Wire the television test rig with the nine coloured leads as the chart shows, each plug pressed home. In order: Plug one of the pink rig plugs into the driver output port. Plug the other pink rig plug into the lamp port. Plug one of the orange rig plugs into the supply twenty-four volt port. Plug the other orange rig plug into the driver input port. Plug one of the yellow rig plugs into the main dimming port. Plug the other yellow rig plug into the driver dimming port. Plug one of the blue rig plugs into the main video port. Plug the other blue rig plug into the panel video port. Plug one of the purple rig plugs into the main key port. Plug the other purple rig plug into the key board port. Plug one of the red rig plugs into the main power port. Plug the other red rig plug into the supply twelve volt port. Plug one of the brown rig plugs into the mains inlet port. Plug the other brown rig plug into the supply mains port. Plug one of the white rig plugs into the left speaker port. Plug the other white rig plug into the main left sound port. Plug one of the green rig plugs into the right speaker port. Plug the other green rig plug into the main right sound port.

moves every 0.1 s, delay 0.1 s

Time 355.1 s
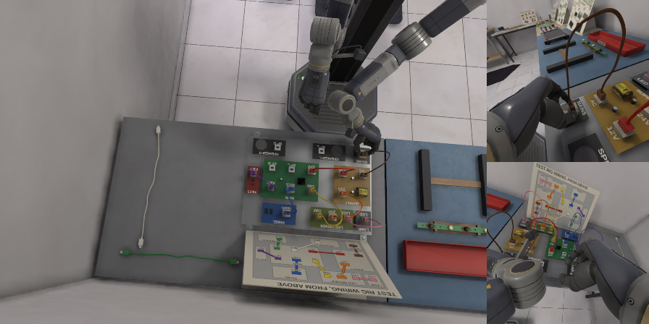C576 R560745359526596489465499406006t515532623i516562624m507543573r490540565l479539559e576759430 L610791334506589454401511509010t517471624i515435625m507455563r490457556l478458551e636740413

R498498522498505494500m500500502r500500502 L501469501500502499500m500500506r500502506l500502505
R500499511i499504501m500500501 L501459500501504498500m500500506r500501504
L501453500502507496500r500503504
L501451500502509494500r500502503l501500502
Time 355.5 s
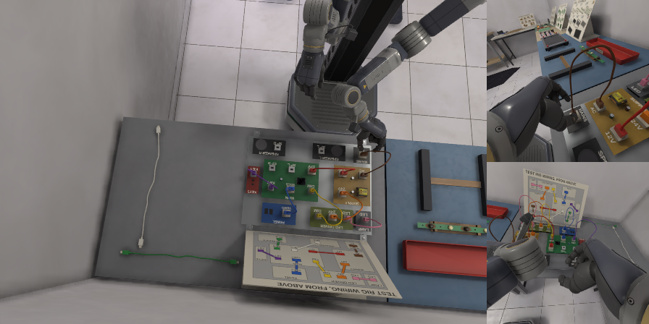C576 R559744370534592483457499410017t515524624i516569625m506543574r490540566l479539560e577760438 L610778334505589455402512512017t516475624i515431626m507456569r490459561l478461555e636741415

L501450500503511493500m499500502r500501503
L501450500503513493500l501500502
L503453499503513493500m500500502r500499502l500500502
L507463497504513492500m500500502
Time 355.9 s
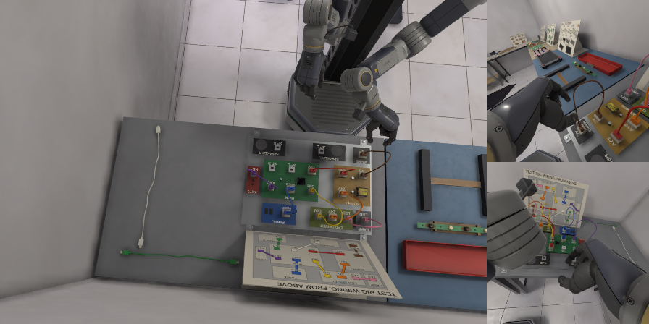C576 R559744370534592483458500409017t515524624i515569625m506543574r490540566l479539560e577760438 L610756334506590458407520530017t516476624i515431626m506456572r490461564l479461558e636741414

L512474494504514492500
L517485490504515492500m500500502
L521493487503515491500m500500501e513510500
L522497486503515491500
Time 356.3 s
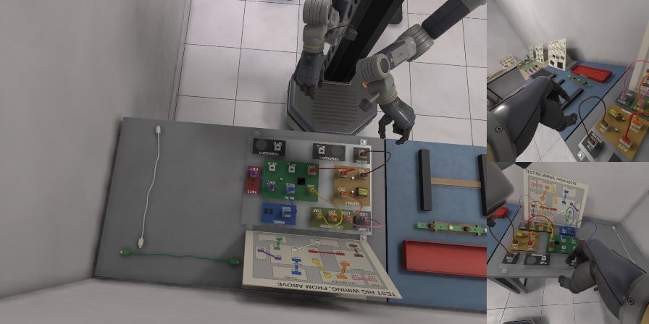C576 R559744370534593484458500409017t515524624i515569625m506543574r490540566l479539560e577760437 L615744331509592462418528550017t516476624i515431626m506456574r490460566l478461559e639742412

L522497487504514492500
L522497487504515492500
L522497487504515492500
L522497487504515492500
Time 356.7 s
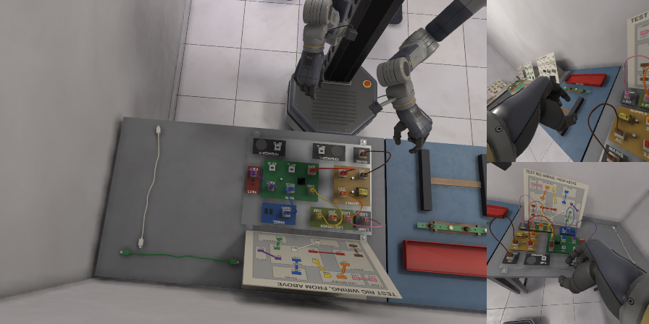C576 R559744370534593484458500409017t515524624i515569625m506543574r490540566l479539560e577760437 L625743325512593466436534569017t516476624i515431626m506456574r490460566l479461559e645746412

L522497487503515492500
L522496487503515492500
L522496487504515491500
L522497487504515491500
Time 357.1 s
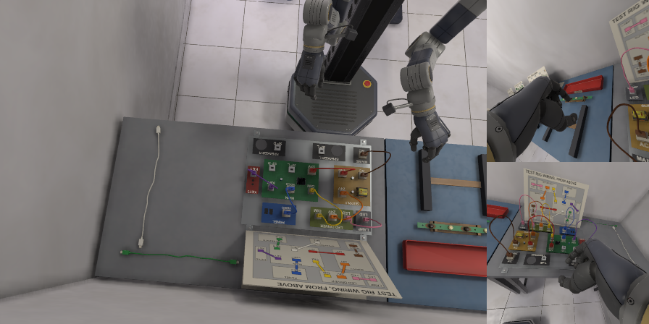C576 R559744370534593483458500409017t515524624i515569625m506543574r490540566l479539560e577760437 L634741319516593468459536584017t516476624i515431626m506456574r490460566l479461559e651749410

L522497487504515492500
L522497487504515492500
L523496487504515492500
L522497487504515492500
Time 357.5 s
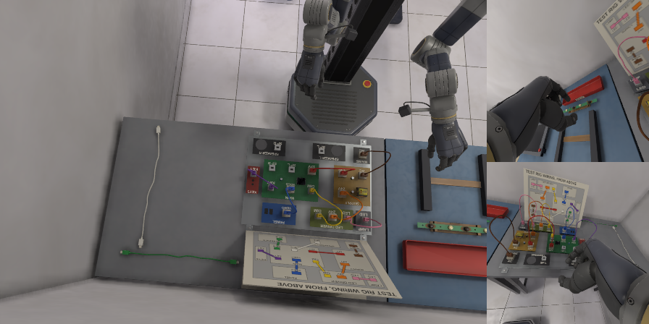C576 R559744370534593484458500409017t515524624i515569625m506543574r490540566l479539560e577760437 L644740313522593471484533593017t516476624i515431626m506456574r490460566l479461559e656749408

L521496487503515492500
L522497487503515492500
L522497487504515492500
L522497487504515492500
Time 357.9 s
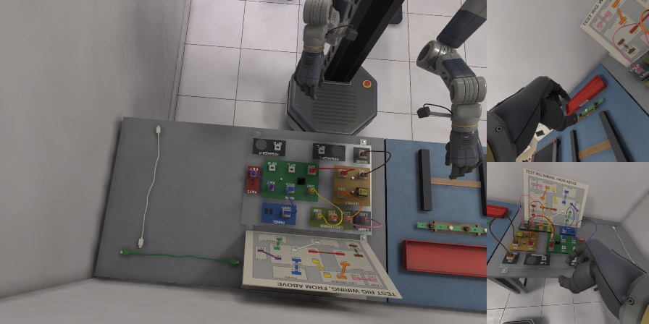C576 R559744370534593484458500409017t515524624i515569625m506543574r490540566l479539560e577760437 L654739306527592470510528596017t516476624i515431626m506456574r490460566l479461559e660749403

L522496487504515492500
L522497488504515491500
L521497488504515491500
L521497487504515492500
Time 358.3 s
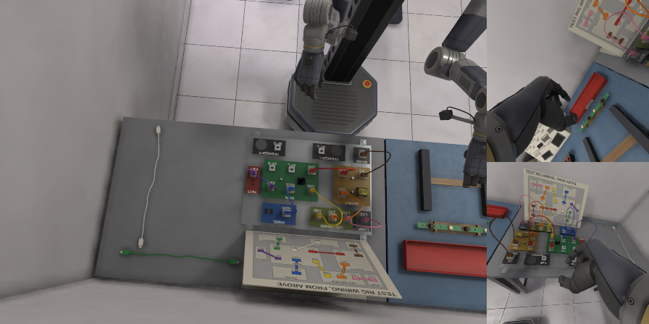C576 R559744370534593483458500409017t515524624i515569625m506543574r490540566l479539560e577760437 L664738300532590470535518592017t516476624i515431626m506456574r490460566l479461559e664746396

L522497487504515492500
L521497488504514492500
L520497489503513493500
L516497492502511494500
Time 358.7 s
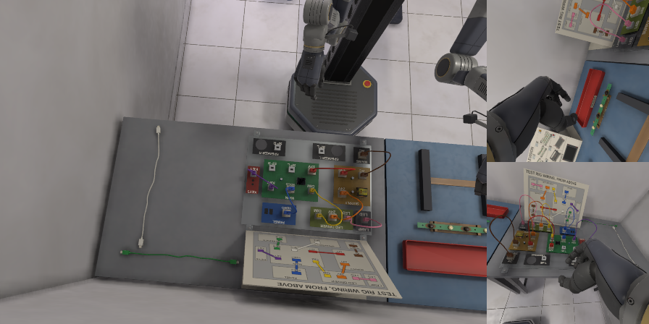C576 R559744370534593483458500409017t515524624i515569625m506543574r490540566l479539560e577760438 L673737294536588469556506582017t516476624i515431626m506456574r490460566l479461559e670741389

L510498495502507496500
L504498498501503498500
R500499502500500499500
hold
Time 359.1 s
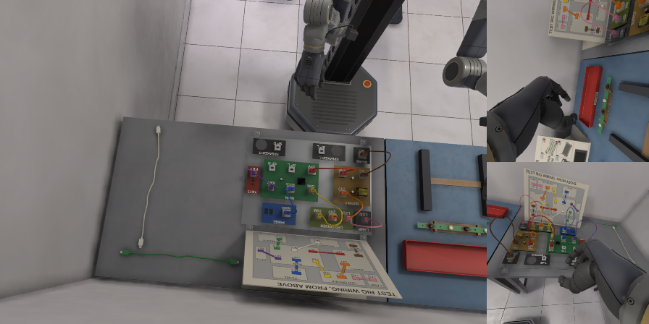C576 R559744370534593484458500409017t515524624i515569625m506543574r490540566l479539560e577760438 L678736291538587467566500575017t516476624i515431626m506456574r490460566l479461559e673738385

R500500501
hold
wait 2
R499500501 L500500501
hold
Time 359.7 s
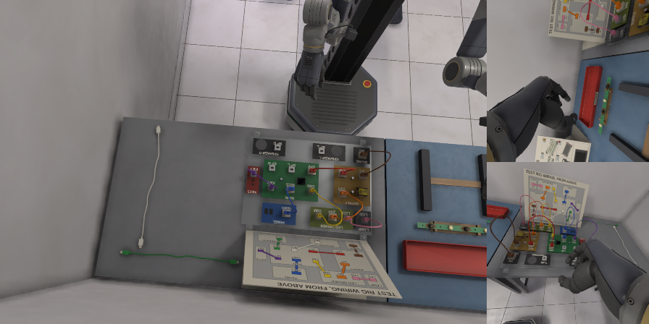C576 R559744370535592484458500409017t515524624i515569625m506543574r490540566l479539560e577760437 L678736291538586467566500575017t516476624i515431626m506456574r490460566l479461559e673738385

hold
hold
B502499498
L500499502 B506496492
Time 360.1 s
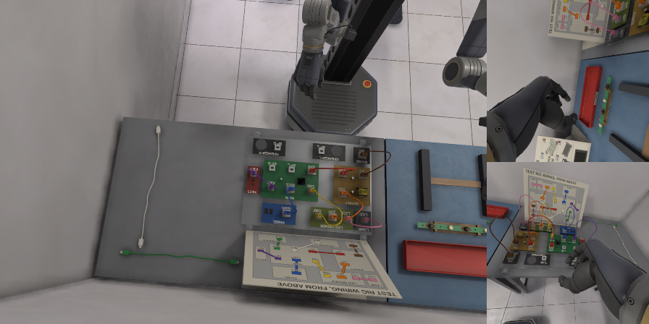C576 R559744370535592484457500410017t515524624i515569625m506543574r490540566l479539560e577760437 L678736291538586467566500575017t516476624i515431626m506456574r490460566l479461559e673738385

B513492482
B521488473
B528485464
B533481456
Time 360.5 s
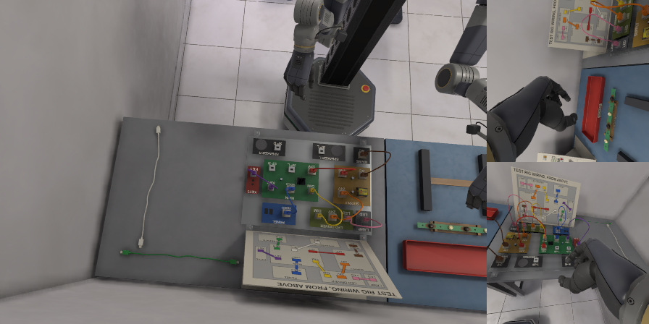C576 R549743368534592481452500412017t515524624i515569625m506543574r490540566l479539560e572760435 L663736282535587465570500571017t516476624i515431626m506456574r490460566l479461559e665738378

B538477449
B543473442
B547470436
B550468432
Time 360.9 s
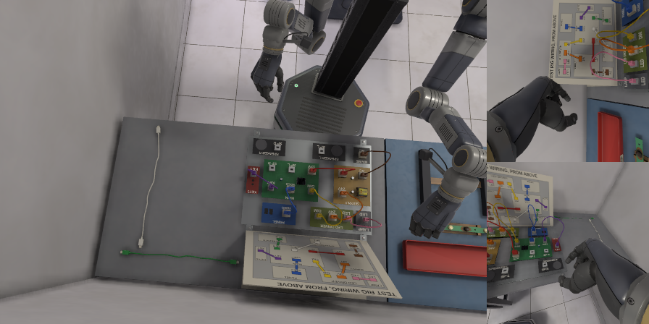C576 R522744366530592476438500422017t515524624i515569625m506543574r490540566l479539560e557760429 L619736263529587459581500558017t516476624i515431626m506456574r490460566l479461559e640738358

B552467429
B553466426
B554465425
B555465425
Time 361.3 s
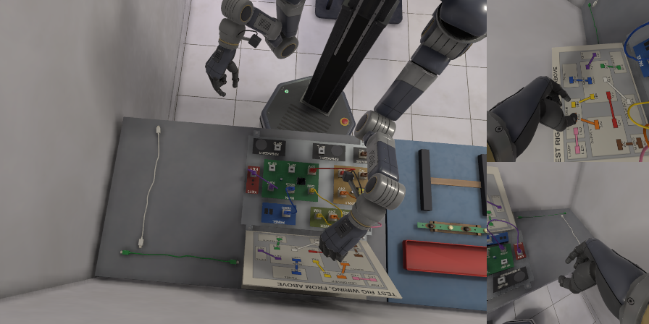C576 R485744371524592470422500437017t515524624i515569625m506543574r490540566l479539560e534760425 L557736249519587454592500539017t516476624i515431626m506456574r490460566l479461559e599738337

B554465426
B552467429
B550469432
B547471437
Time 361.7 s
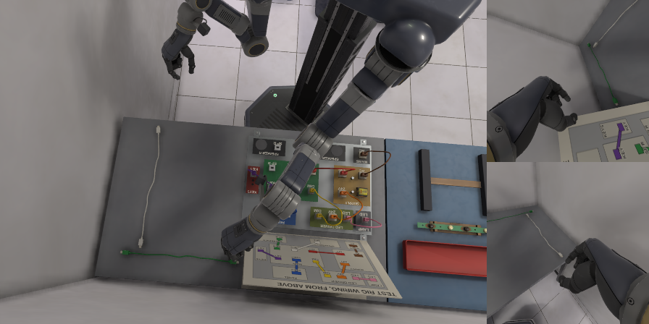C576 R450744385517592465410500457017t515524624i515569625m506543574r490540566l479539560e510760426 L493736249509586451599500517017t516476624i515431626m506456574r490460566l479461559e554738326

B542473443
B537477449
B532481456
B527485464
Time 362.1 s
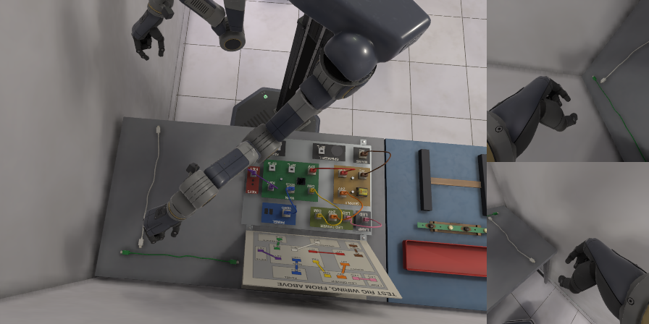C576 R426744401511592463404500473017t515524624i515569625m506543574r490540566l479539560e491760431 L445736259500586450600500500017t516476624i515431626m506456574r490460566l479461559e516738324

B520488473
B513492483
B506497492
hold
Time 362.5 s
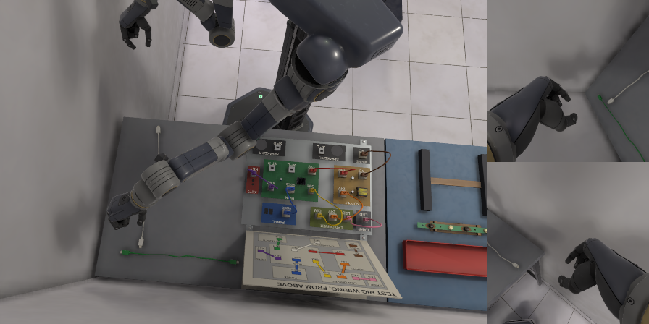C576 R416744408508592462402500480017t515524624i515569625m506543574r490540566l479539560e482760434 L425736266497586450600500493017t516476624i515431626m506456574r490460566l479461559e498738326

hold
hold
hold
hold
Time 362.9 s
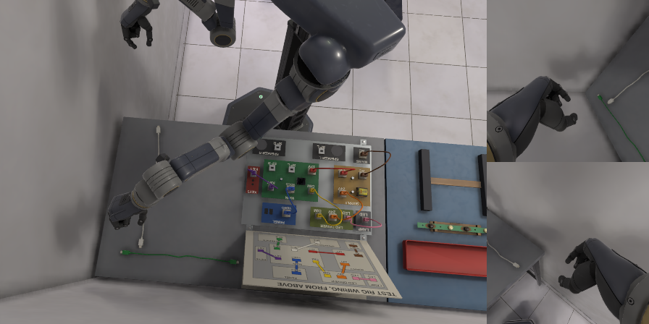C576 R418744408508592462402500480017t515524624i515569625m506543574r490540566l479539560e482760434 L426736266496586450600500493017t516476624i515431626m506456574r490460566l479461559e498738326

hold
hold
hold
hold
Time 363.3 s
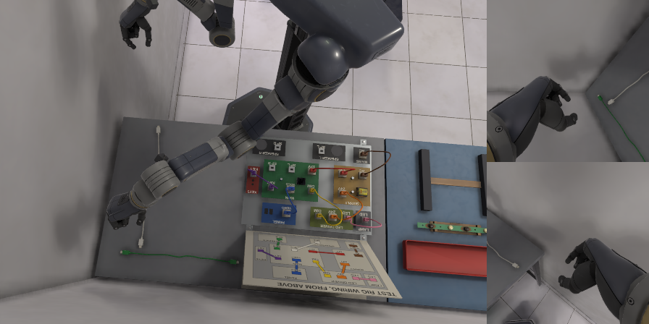C576 R417744408508592462402500480017t515524624i515569625m506543574r490540566l479539560e482760434 L425736266496586450600500493017t516476624i515431626m506456574r490460566l479461559e497738326

L499507499499500500500
L497517496498500500500
L494530493497500500500
L492539490496500501500
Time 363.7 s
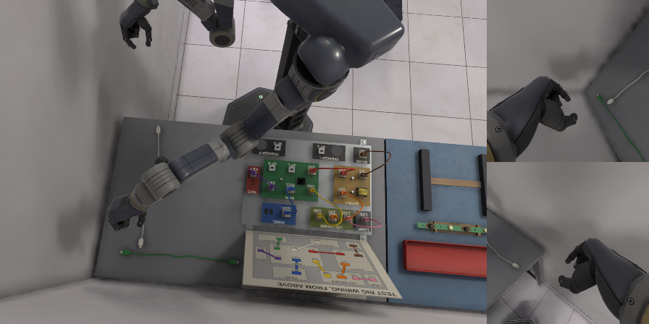C576 R417744408508592462402500480017t515524624i515569625m506543574r490540566l479539560e482760434 L424741264496585448600500493017t516476624i515431626m506456574r490460566l479461559e499739327

L491545489495499501500
L491546489494499501500
L490547489494500501500
L491547489495500501500
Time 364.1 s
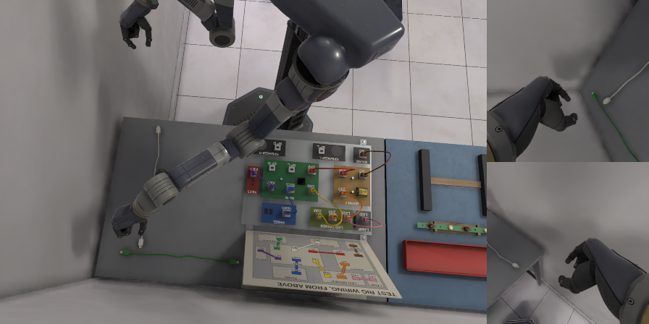C576 R417744408508592462402500480017t515524624i515569625m506543574r490540566l479539560e482760434 L420761259497581442600500494017t516476624i515431626m506456574r490460566l479461559e504744329

L492546489495500501500
L492545490495500501500
L495541494
L498535497498500501500
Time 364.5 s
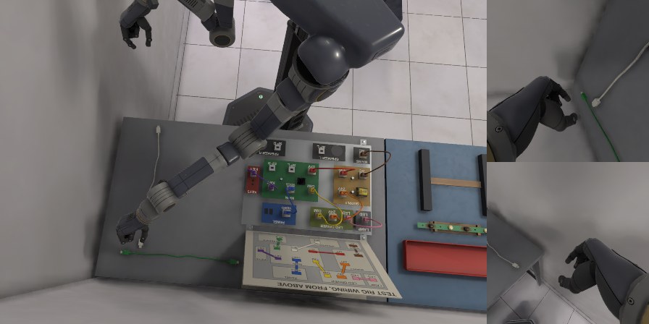C576 R417744408508592462402500480017t515524624i515569625m506543574r490540566l479539560e482760434 L416782254497578437600499494017t516476624i515431626m506456574r490460566l479461559e505745329

L499526499
L500516500
L501506500
hold
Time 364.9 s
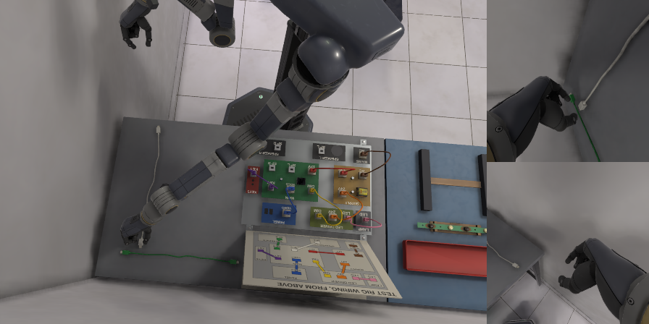C576 R417744408508592462402500480017t515524624i515569625m506543574r490540566l479539560e482760434 L415792254496577436600500494017t516476624i515431626m506456574r490460566l479461559e505745328

hold
L501509501497500500500t499497501i499504500
L501518501495499500500i499505500
L501518501494499500500t500496500i500506500
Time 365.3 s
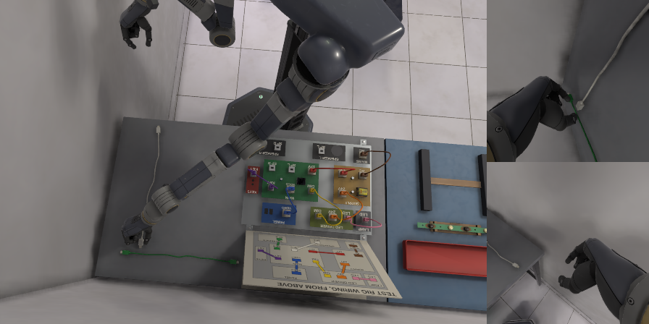C576 R417744408508592462402500480017t515524624i515569625m506543574r490540566l479539560e482760434 L415795254497575434600500494015t515474624i515432626m506456574r490460566l479461559e506745328

L500512502494500501500t500494500i501506500
L501506502i501506500
Lt500496500i501506500
Lt500495500i501507500
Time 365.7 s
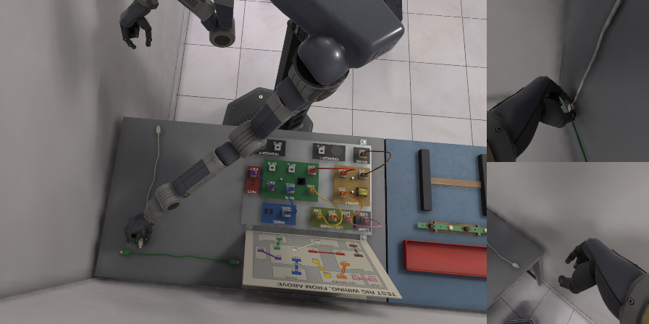C576 R417744408508592462402500480017t515524624i515569625m506543574r490540566l479539560e482760434 L415799254496570429600500495006t515469625i515438626m506456574r490460566l479461559e505746329

Lt500495500i501508500
Lt500499500i501506499
L502500500t501494498i502509497m500500499
L502493501t501488496i502513495m500500497r500500497l500500498
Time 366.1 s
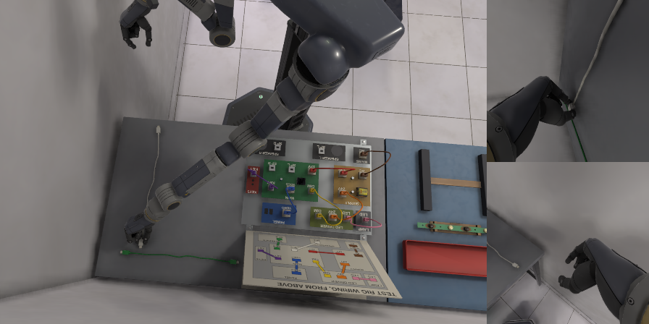C576 R417744408508592462402500480017t515524624i515569625m506543574r490540566l479539560e482760434 L415799254496570429600500495003t515468625i516443627m506456574r490460566l479461559e506746330

L501483503t502481494i502513494l501500497
L500471504501499500500t502485495i501506496m500500497r500500497
L501464506502499501500t502490497i501504497m500500497r500500497l501499498
L499468507506497502500m500500497r500500497l500500498e494498504
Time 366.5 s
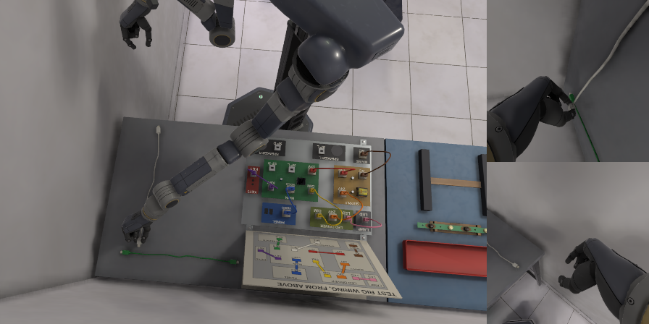C576 R417744408508592462402500480017t515524624i515569625m506543574r490540566l479539560e482760434 L415791255497571430600500496002t515466624i516442626m506456571r490460562l479461556e507747331

R501500500 L498478506511495502500t501494498i501510497m500500497r500500497l500500498
R501503495503500500500 L497485505513493502500i501509497m500500497r500499498l500500498
R502507489506501500500 L497490505514492502500m500500497l500499498
R503512481510502501500 L496491505515493503500i501507498r499499499
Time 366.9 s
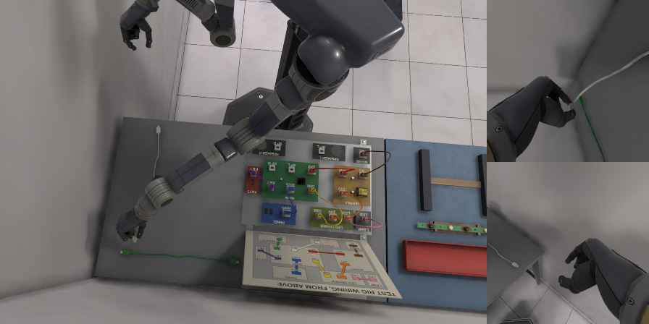C576 R417745407508593465402501480017t515524624i515569625m506543574r490540566l479539560e482760434 L414782258499582442600504504003t515467624i516442626m506456567r491460559l479460554e504745332

R504516473514502502500 L497491505516493503500r499499499l500499499
R504518470516502502500 L498490504515492503500
R504519469516502502500 L497491504515492503500
R504519468517502502500 L497492505515493503500
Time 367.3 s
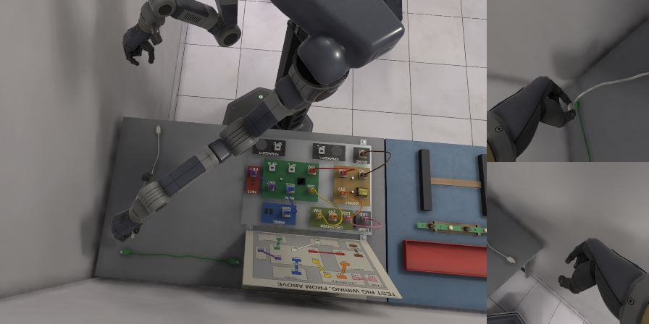C576 R418753396505599486401502483017t515524624i515569625m506543574r490540566l479539560e485760435 L412779261500593463598506517003t515467624i516442626m506456566r490459558l478459553e499741330

R503520469517502502500 L497491505515492503500
R504520469517503502500 L497491505515492503500
R504520469516503502500 L498491505515493503500
R504520469516502502500 L498492505515493503500
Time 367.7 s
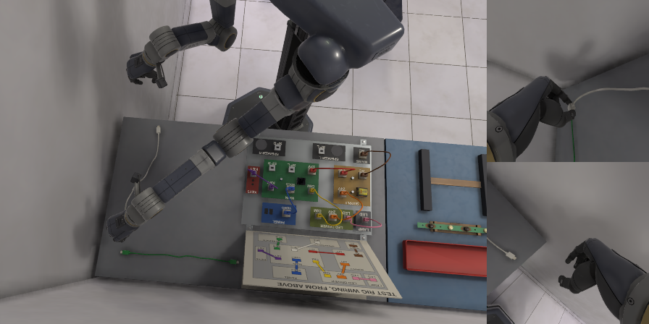C576 R420762382501599512401503488017t515524624i515569625m506543574r490540566l479539560e481759430 L410776264499599486595506530003t515467624i516442626m506456566r490459558l478459553e495736327

R504520469517502502500 L498492505515493503500
R503520469517502502500 L498492505514493503500
R503521469516502502500 L498493504513493502500
R504521469516502502500 L498494503511494502500
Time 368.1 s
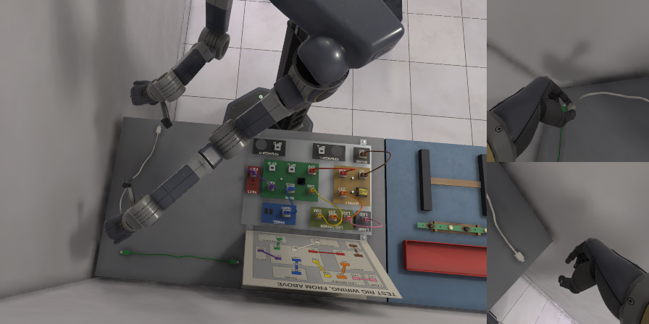C576 R421771369499593537400502492017t515524624i515569625m506543574r490540566l479539560e476756419 L409773266494600508591502541003t515467624i516442626m506456566r490459558l478459553e492732325

R503521470516502502500 L499496503507497501500
R503522472515502501500 L501497503503499501500
R503524476513502501500 L501498502
R503527485509501501500
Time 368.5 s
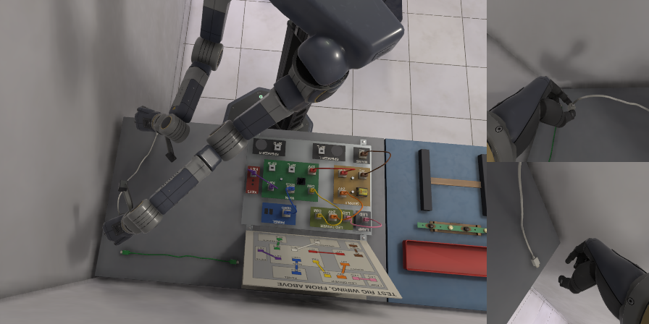C576 R422780356498581559400501496017t515524624i515569625m506543574r490540566l479539560e472749404 L408772267492598516589500545003t515467624i516442626m506456566r490459558l478459553e491730324

R502528493504500501500
R501523498501500500500
R500515501
R500507501
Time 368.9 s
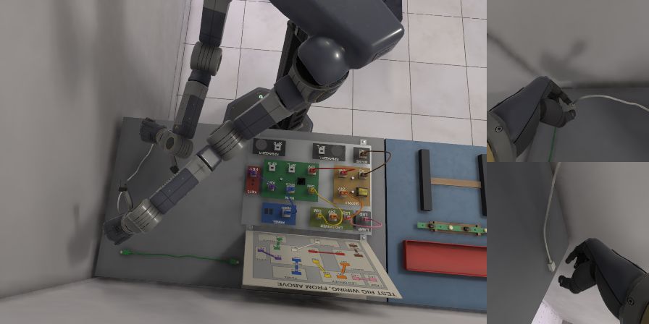C576 R423791353498576565400500496017t515524624i515569625m506543574r490540566l479539560e472744397 L408771267492598516589500545003t515467624i516442626m506456566r490459558l478459553e491730324

hold
hold
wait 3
R500499502
hold
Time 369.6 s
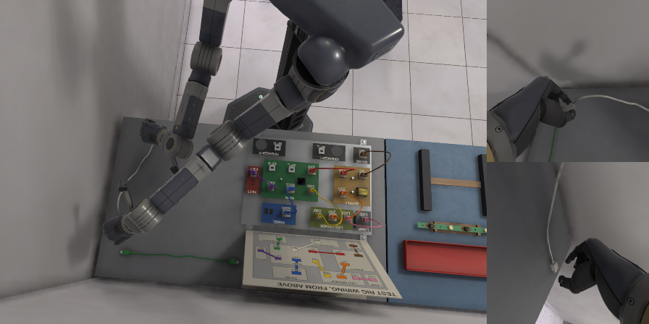C576 R423792353498577564400500496017t515524624i515569625m506543574r490540566l479539560e472744397 L408771267492598516589500545003t515467624i516442626m506456566r490459558l478459553e491730324

R500499502 L501499502
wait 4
R500499502499502500500
R499499502498505500500
R498499502496509501500
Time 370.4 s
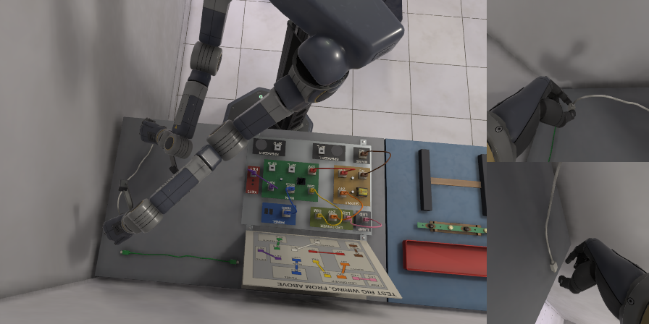C576 R423792353499577563400500499017t515524624i515569625m506543574r490540566l479539560e471745397 L408772268492598516589500545003t515467624i516442626m506456566r490459558l478459553e491730324

R498499502494513501500
R498500502494514501500
R498499501494513501500
R499499501495510500500 Lt502493499r500499500
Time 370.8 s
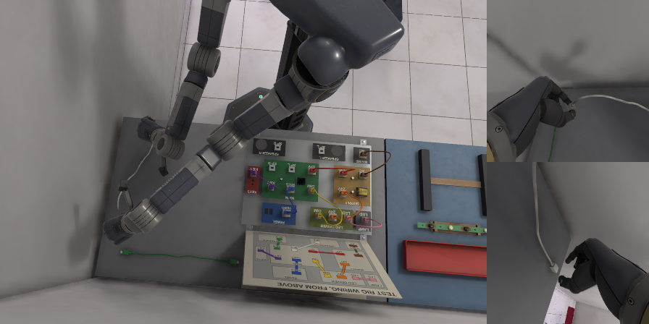C576 R422792353509582556402499517017t515524624i515569625m506543574r490540566l479539560e470742394 L408772267492598516589500545003t515467624i516442626m506456566r490459558l478459553e491730324

R499499502497507500500
hold
hold
hold
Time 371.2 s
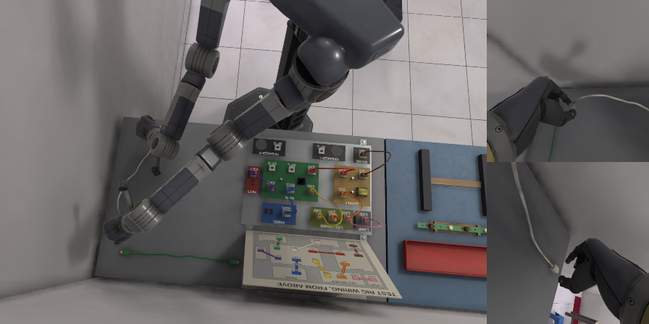C576 R422792353514584552403500526017t515524624i515569625m506543574r490540566l479539560e469740393 L408772267492598516589500545003t516467625i516442626m506456566r490458558l478459553e491730324

R501508501500501500500t500504500i500495500
R501516500
R500516500500501500500t500504500i500495500
R500512501499502500500t500503500i500495500
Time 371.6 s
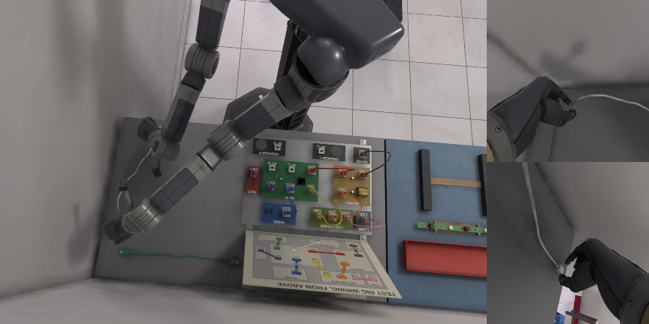C576 R422797353515584552404500527012t515527624i515565626m506543574r490540566l479539560e469739392 L408772268492598516589500545003t516467625i516442626m506456566r490458558l478459553e491730324

R501506501t499503500i500495500
R501501501t500503500i501494500
Rt500503501i501494500
Rt500503500i501492499
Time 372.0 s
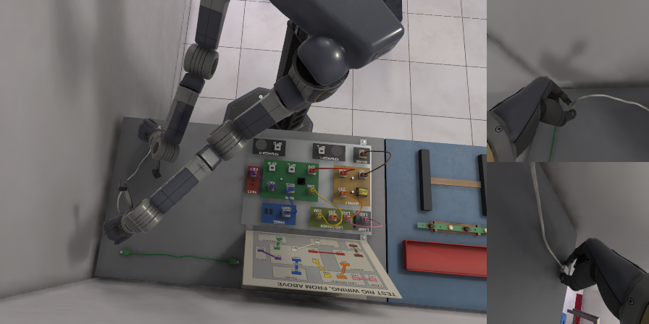C576 R421799353515584551404500529007t515531624i515562626m506543574r490540566l479539560e469738391 L408771268492598516589500545003t516467625i516442626m506456566r490458558l478459553e491730324

Rt500504500i501492499
R501499501t500505500 L501498501500499500500
R501493499t500505499i501493498m500500499 L506492503500497500500
R500483496t501510497i502489496m500500497r500500497l500500498 L513485505500495500500
